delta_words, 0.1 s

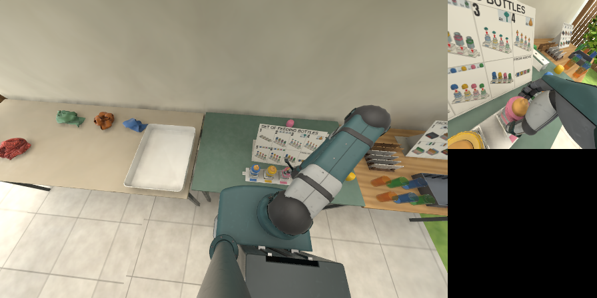R 418 909 320, -24 95 21, 93 17 33, 58, tips 15 10 125, 24 82 126, 7 84 126. Base. Camera 1037, 0 88 47, 100 0 0

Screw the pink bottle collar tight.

R left 1 up 1 away 2 tipnear 12 ccw 26 tipright 7 open 1t500499500i500500500m500499500
